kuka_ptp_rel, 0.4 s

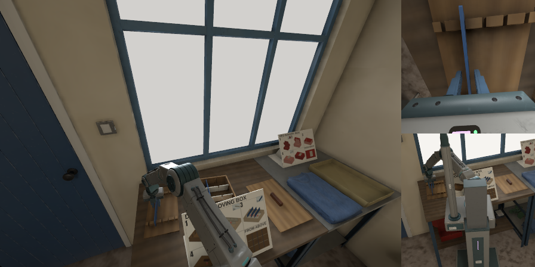R joints -32 65 14 67 -16 49 39, 559 408 844, -1 0 -100, 17 -98 0, 25. Torso joints 592. Base. Camera 15 147 1632, 88 -3 -47, -3 -100 0

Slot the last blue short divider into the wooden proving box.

PTP_REL {A1 0.05, A2 -0.73, A3 0.08, A4 0.27, A5 0.11, A6 0.45, A7 -0.03}
GRIP(0.0)
